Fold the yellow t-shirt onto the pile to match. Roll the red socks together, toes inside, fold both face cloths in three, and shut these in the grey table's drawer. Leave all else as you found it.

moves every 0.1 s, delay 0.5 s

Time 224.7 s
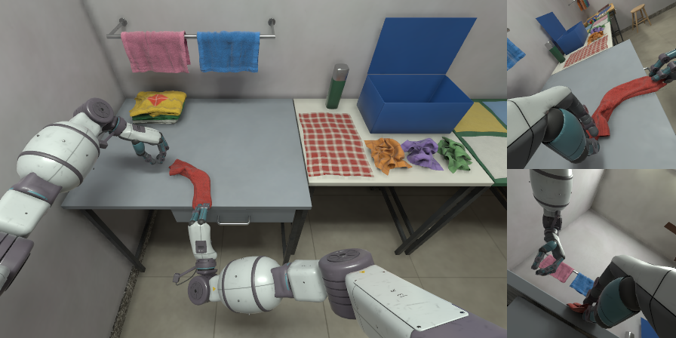C549 R452690367495521598499402521000t521546655i530566656m505563656e551644294 L406670410500600500410500457004t521454653i530430654m506430654e375615292 E500549

R500495501493499500500
R501496501493500500500
R500495501493500499500
R500495501492500499500
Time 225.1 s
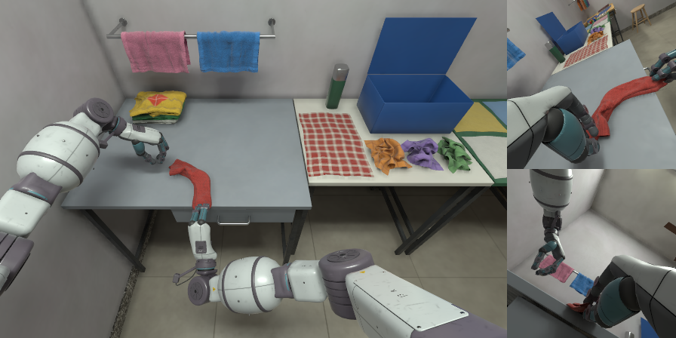C549 R452690367495521598499402521000t522547654i530567656m506562655e551644293 L406670410500600500410500457004t521454653i530430654m506430654e375615292 E500549

R500494501492500499500
R499494501491499500500
R500495502490499500500
R500494502489499500500e512494507
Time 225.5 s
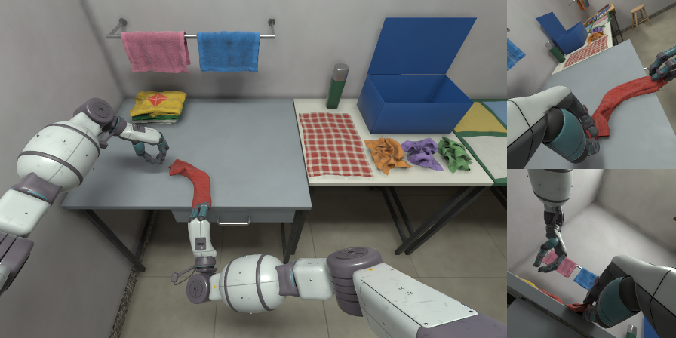C549 R452689367495530595499405530000t522547654i530567656m506562655e555643295 L406670410500600500410500457004t521454653i530430654m506430654e375615292 E500549

R500494502489500500500
R500493502488500499500
R500494503487500499500
R500492504486499499500
